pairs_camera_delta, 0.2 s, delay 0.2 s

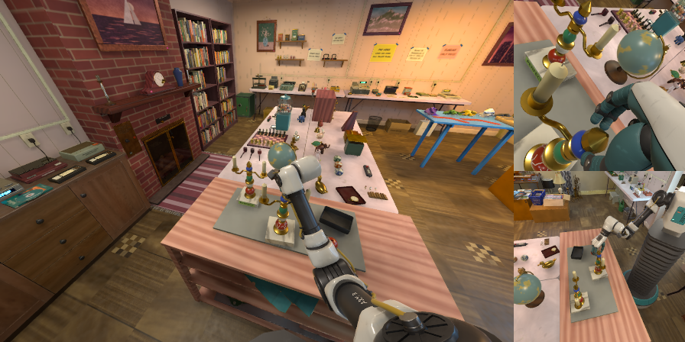R 119 92 717, -1 81 59, -15 -58 80, 35, tips 15 22 125, 23 72 125, 7 72 126, -10 39 65, -21 39 60. Base. Camera 1556, 0 -81 -58

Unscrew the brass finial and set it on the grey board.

position x=-1 y=+1 z=+0 rotation rx=-0.6 ry=+41.2 rz=+29.2 grip=-6 thumb thumb_x=+0 thumb_y=+5 thumb_z=+0 index index_x=+0 index_y=-5 index_z=+0 middle middle_x=+0 middle_y=-6 middle_z=+0 ring ring_x=+0 ring_y=+1 ring_z=+1 little little_x=+0 little_y=+0 little_z=+0 | base forward=+0 left=+0 turn_left=+0.0
